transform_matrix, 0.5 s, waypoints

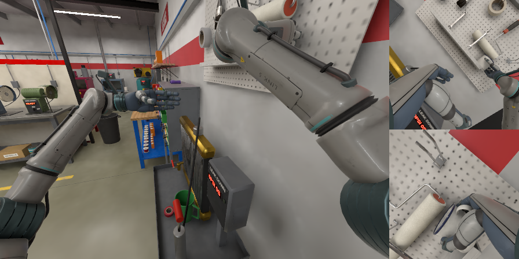R 665 -112 919, 99 -6 9, -7 -100 5, 74, tips 15 7 122, 20 97 121, 4 95 123, -13 95 119, -28 90 104. L 561 193 740, -33 -94 0, -94 33 1, 93, tips 15 9 122, 21 -104 119, 4 -105 123, -13 -106 120, -28 -102 98. Head 11 23. Camera 142 19 821, 90 18 -39, 19 -98 0
right matrix: -0.082 -0.067 0.994 0.665 0.059 -0.996 -0.062 -0.112 0.995 0.053 0.086 0.919; gripper: 0.074; thumb: 0.015 0.007 0.122; index: 0.020 0.097 0.121; middle: 0.004 0.095 0.123; ring: -0.013 0.095 0.119; little: -0.028 0.090 0.104
left matrix: 0.008 -0.943 -0.334 0.561 0.000 0.334 -0.943 0.193 1.000 0.008 0.003 0.740; gripper: 0.093; thumb: 0.015 0.009 0.122; index: 0.021 -0.104 0.119; middle: 0.004 -0.105 0.123; ring: -0.013 -0.106 0.120; little: -0.028 -0.102 0.098
head: 0.192 0.399

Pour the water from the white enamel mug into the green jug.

right matrix: -0.078 -0.066 0.995 0.604 0.056 -0.996 -0.062 -0.124 0.995 0.051 0.082 0.923; gripper: 0.060; thumb: 0.017 0.043 0.114; index: 0.020 0.079 0.123; middle: 0.004 0.080 0.122; ring: -0.012 0.089 0.120; little: -0.028 0.089 0.104
left matrix: 0.008 -0.943 -0.334 0.561 -0.001 0.334 -0.943 0.192 1.000 0.007 0.002 0.740; gripper: 0.092; thumb: 0.015 0.010 0.122; ring: -0.012 -0.105 0.119; little: -0.028 -0.102 0.099
head: 0.191 0.398
